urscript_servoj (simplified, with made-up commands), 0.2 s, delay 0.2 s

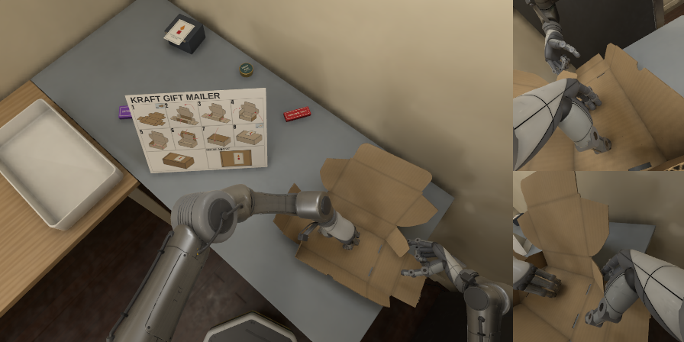R joints 24 33 -13 85 70 -70 32, 651 -241 72, -29 71 -64, 94 8 -34, 52, tips 11 5 134, 16 99 135, 7 47 81, -11 44 71. L joints 77 23 -122 63 -5 25 82, 626 -35 18, 0 0 -100, -1 100 0, 68, tips 12 -8 134, 25 -93 135, 7 -92 135, -11 -94 131. Torso joints 836. Base. Camera 394 119 1026, 32 16 -93, 42 -91 -2
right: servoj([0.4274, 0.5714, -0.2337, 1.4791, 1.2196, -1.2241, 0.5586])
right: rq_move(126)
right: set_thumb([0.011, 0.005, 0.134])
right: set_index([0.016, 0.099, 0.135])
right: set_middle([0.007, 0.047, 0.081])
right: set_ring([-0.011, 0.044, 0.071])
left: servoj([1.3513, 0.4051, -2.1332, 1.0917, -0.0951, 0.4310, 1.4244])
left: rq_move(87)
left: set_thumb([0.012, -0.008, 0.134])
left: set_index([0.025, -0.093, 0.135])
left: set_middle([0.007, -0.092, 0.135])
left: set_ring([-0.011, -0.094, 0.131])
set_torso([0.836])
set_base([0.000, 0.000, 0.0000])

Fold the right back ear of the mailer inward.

right: servoj([0.4217, 0.5214, -0.2796, 1.5729, 1.1413, -1.2195, 0.6757])
right: rq_move(128)
right: set_thumb([0.011, 0.004, 0.134])
right: set_index([0.016, 0.097, 0.136])
right: set_ring([-0.011, 0.043, 0.071])
left: servoj([1.3313, 0.3948, -2.1328, 1.0665, -0.0943, 0.4385, 1.4087])
left: rq_move(93)
left: set_thumb([0.012, -0.011, 0.134])
left: set_index([0.025, -0.092, 0.135])
left: set_middle([0.007, -0.093, 0.136])
